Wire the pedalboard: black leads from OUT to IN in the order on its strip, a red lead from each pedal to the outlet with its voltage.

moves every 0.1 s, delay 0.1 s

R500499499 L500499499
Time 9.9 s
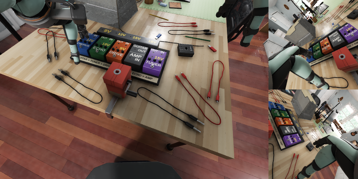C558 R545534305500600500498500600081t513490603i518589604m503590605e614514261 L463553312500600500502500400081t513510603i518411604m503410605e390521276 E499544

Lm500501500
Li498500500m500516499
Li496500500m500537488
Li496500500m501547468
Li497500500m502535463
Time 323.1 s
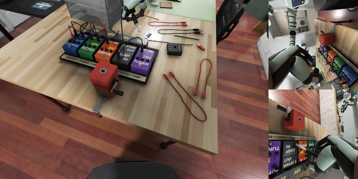C557 R495559359501589545404513476002t515528590i516547592m506538553e568528297 L390545321521564573404500528014t514479590i514443592m505463562e367523226 E499544

R469515533523507508500
R470518532522506508500
R472520530521505508500
R477524524518505506500
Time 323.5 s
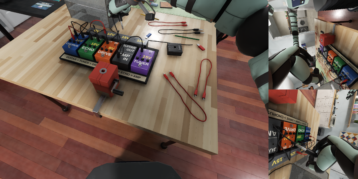C557 R481565375497569572401507489002t515528590i516547592m506538553e560537300 L390545321521564573404500528014t514479590i514443592m505463562e367523226 E499544

R483526517514504505500
R489524510509502503500
R494521505506501502500
R498515501t502512495i502488493
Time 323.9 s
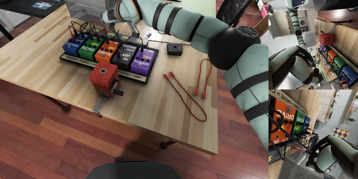C557 R473575384497554584400502495002t515528589i516547592m506538553e552547300 L391545321521564573404500528014t514479590i514443592m505463562e367523226 E499544

R501509499501500500500t502507497i501492495
Rt501507498i501492497
hold
hold
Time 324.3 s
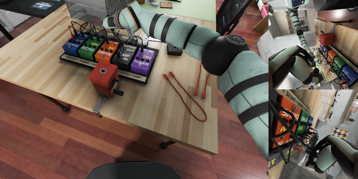C557 R472580385497552586400501496003t515527590i515547592m506538553e550551300 L391545321521564573404500528014t514479590i514443592m505463562e367523226 E499544

Ri502492495
R501499498
R501502497500500502500
R501506496500500504500
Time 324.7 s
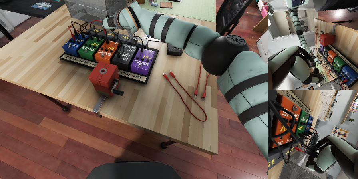C557 R472580385497552586400501496003t515527591i516547592m506538553e550551300 L391545321521564573404500528014t514479590i514443592m505463562e367523226 E499544

R501511496500500505500e502511500
R501515496500500506500e502514499
R501516497500500505500
R501514497500500503500
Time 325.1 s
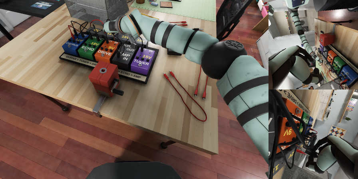C558 R472585384493551586400494496003t514527591i517547592m506538553e552555300 L391545321521564573404500528014t514479590i514443592m505463562e367523226 E499544

R501509497
R501505497
hold
hold
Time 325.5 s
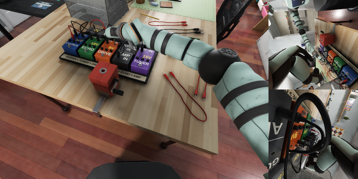C557 R472590384492551586400491496003t514527591i517547592m506538553e552559299 L391545321521564573404500528014t514479590i514443592m505463562e367523226 E499544

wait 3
R501498497
hold
hold
R500501500500500495500
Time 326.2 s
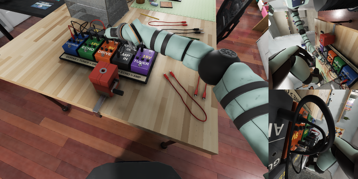C557 R472590384492551586400491496003t514527591i517547592m506538553e552559299 L391545321521564573404500528014t514479590i514443592m505463562e367523226 E499544

R500504504500500491500
R499503504500500494500t501509496i500491495
R498502502i500492496
R499501501
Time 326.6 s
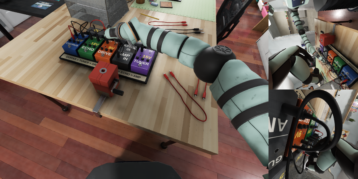C557 R471592386496552585400500495003t514527591i516547592m506538553e547557299 L390545321521564573404500528014t514479590i514443592m505463562e367523226 E499544

R499501500
R500501499
R501501498
R502500494
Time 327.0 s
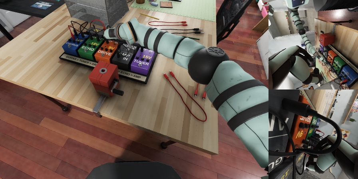C557 R470594387496552585400500496003t514527590i515547592m506538553e544558299 L391545321521564573404500528014t514479590i514443592m505463562e367523226 E499544

R503499491
R505500490
R505501491e508499501
R503500493
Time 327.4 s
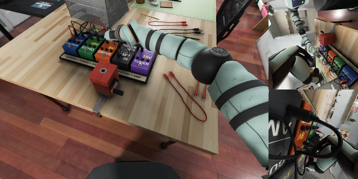C557 R471595385496552585400500496003t514527590i515547592m506538553e548558299 L391545321521564573404500528014t514479590i514443592m505463562e367523226 E499544

Rt501510496i502490495
Rt501509496i502491495
Rt501508497
hold
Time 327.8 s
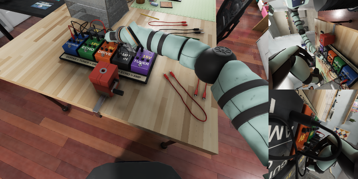C557 R471595384496552585400500496003t514527591i515547592m506538553e549558299 L391545321521564573404500528014t514479590i514443592m505463562e367523226 E499544

R502501497
R502504497
R502505497t501509496
R502506497t501511495i501490494
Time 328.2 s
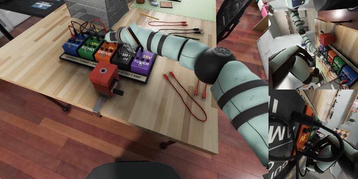C557 R471596385496552586400500496003t514527591i516547592m506538553e548559299 L391545321521564574404500528014t514479590i514443592m505463562e367523226 E499544

R502505498500500499500t502512494i502488493
Rt503514494i502487492
Rt504515493i503486491
Rt504516492i504485490
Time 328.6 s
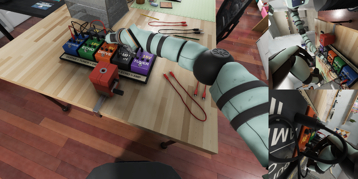C557 R471597385496551586400500495002t513527590i515547592m506538553e548559299 L391545322521564574404500528014t514479590i514443592m505463562e367523226 E499544

R502503498t504519490i504482488
R502507498t506525483i506477481
R502511499t506526482i506476480
R502513499
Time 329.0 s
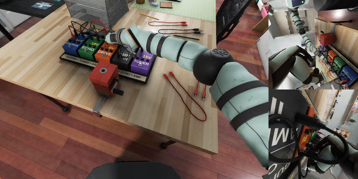C557 R471597385496551586400500495001t511529589i515547592m506538553e547560299 L391545322521564574404500528014t514479590i514443592m505463562e367523227 E499544

R502515499
R502516499
R502515499
R502513499
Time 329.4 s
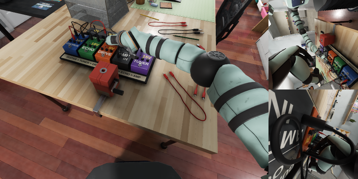C557 R471600385496551586400500495001t509529589i515547592m506538552e547561299 L390545322521564574404500528014t514479590i514443592m505463562e366523227 E499544

R502513499
R502513499
hold
hold
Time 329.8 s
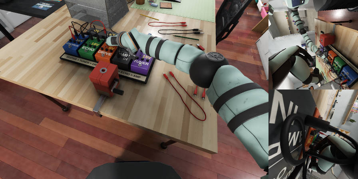C557 R471601386496551586400499495001t508529589i515548592m506538552e546562300 L390545322521564574404500528014t514479590i514443592m505463562e366523228 E499544

Rt510525482i506475478
hold
hold
R501502497
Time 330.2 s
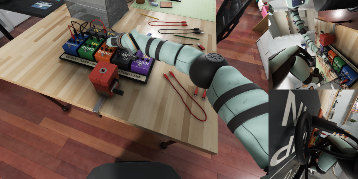C557 R472602385496552585400500495001t509529590i515547592m506538552e546562299 L390545322521564573404500528014t514479590i514443592m505463562e367523226 E499544

R500500497
R500498497
R500496497
R501495496
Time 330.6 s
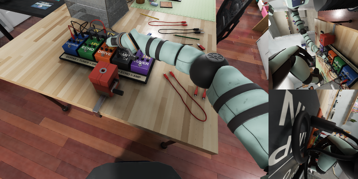C557 R471602385496552585400500495001t510529590i516547592m506538552e547562298 L390545321521564573404500528014t514479590i514443592m505463562e366523226 E499544

R501495496
hold
R501495496
hold
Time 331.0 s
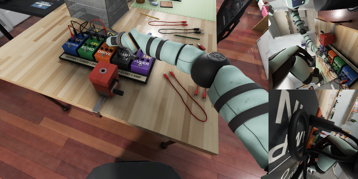C558 R472601384496552585400500495001t511529590i516547592m506538552e547562298 L391545321521564573404500528014t514479590i514443592m505463562e367523225 E499544

R500496495
hold
Rt507525483i506476480
Rt505517490i503485488m500499503
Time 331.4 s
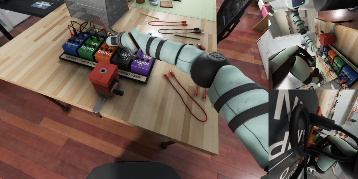C558 R472601385496552586400500496000t512529590i516546592m506538552e547561298 L391545321521564573404500528014t514479590i514443592m505463562e367523225 E499544

Rt503502498i500501497m500500506
Rt502493501i499511499m500499508
Rt502492501i499511499m499500507
Rt501492501i498510500m499500506
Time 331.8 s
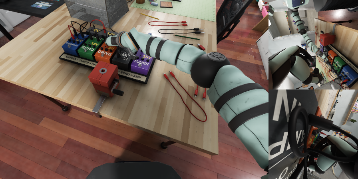C557 R471601385496551586400500495007t514525591i515552591m506536559e547561298 L390545321521564574404500528014t514479590i514443592m505463562e366523225 E499544

Rt500497500i499504501m499500504
Rt500500499i500500501m500500501
R502498497i500499500
R502496495i500499500
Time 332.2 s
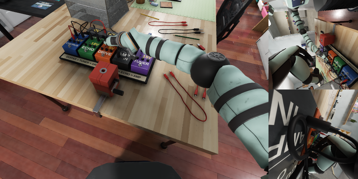C557 R471601385496552586400501495015t514520591i514559592m505536563e547561298 L391545321521564573404500528014t514479590i514443592m505463562e367523226 E499544

R502493492
R502487489
R502479488
R501471490e509485503
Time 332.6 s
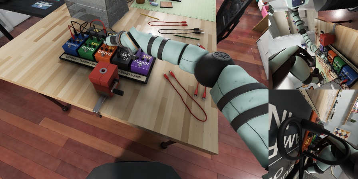C557 R472598382496552586400501496014t514521590i514558592m505537562e551561299 L391545321521564573404500528014t514479590i514443592m505463562e367523226 E499544

R501466491e507480503
R501465490e508480502
R502465487e509481502
R502469481e512485501
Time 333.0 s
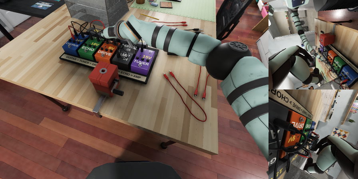C557 R472585378497551586400501496014t514521590i514558592m505537562e556554300 L391545321521564574404500528014t514479590i514443592m505463562e367523226 E499544

R502475478e512488500
R502483481
R502489487
hold
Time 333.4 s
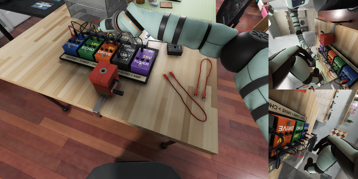C557 R472574371496551586400501496014t514521590i514558592m505537562e561548300 L391545321521564574404500528014t514479590i514443592m505463562e367523226 E499544

hold
hold
hold
hold
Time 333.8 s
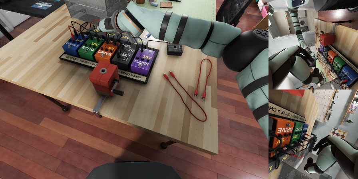C557 R472573369496552586400501495014t514521590i514558592m505537562e562548300 L391545321521564573404500528014t514479590i514443592m505463562e367523226 E499544

R501498500
hold
hold
R505496496501499499500
R512494493503497497500
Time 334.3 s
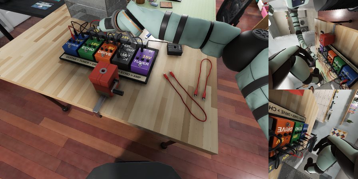C557 R472573370496552586400501495014t514521590i514558592m505537562e562547300 L390545321521564573404500528014t514479590i514443592m505463562e367523226 E499544

R522490488505493495500
R531485483507490492500e534482494
R540482479508488490500e541473489
R546480476508487489500
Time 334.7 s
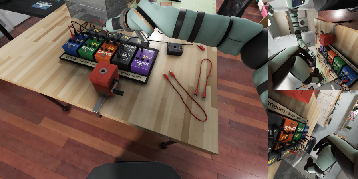C557 R481569365492546589401509486014t514521590i514558592m505537562e573543298 L391545321521564573404500528014t514479590i514443592m505463562e367523226 E499544

R548480475507487489500
R550481475506488490500
R550482475505490491500e542475469
R549484474503491492500
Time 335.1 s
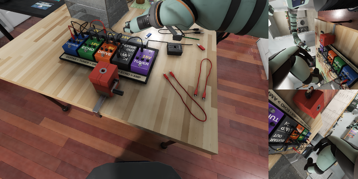C557 R501561355481537591408527470014t514521590i514558592m505537562e593531288 L390545321521564574404500528014t514479590i514443592m505463562e366523226 E499544

R549485474501493493500
R550486475500494495500
R550488475499495496500
R549489474498497497500
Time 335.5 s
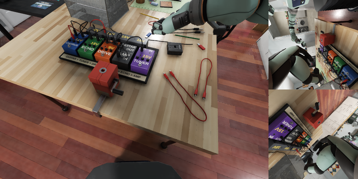C558 R522554344475536590415537462014t514521590i514558592m505537562e611525272 L390545321522564574404500528014t514479590i514443592m505463562e366523226 E499544

R549491474496499499500
R549492475495500501500
R549493476493501502500
R549495475492502503500
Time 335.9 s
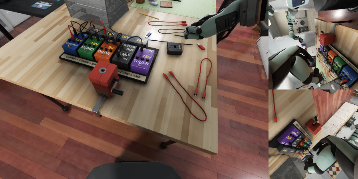C558 R543551333474540588417537458014t514521590i514558592m505537562e622524252 L390544321521564573404500528014t514479590i514443592m505463562e366523226 E499544

R548497475490504505500
R548498475489505507500
R549499475488507508500
R548500476487508509500
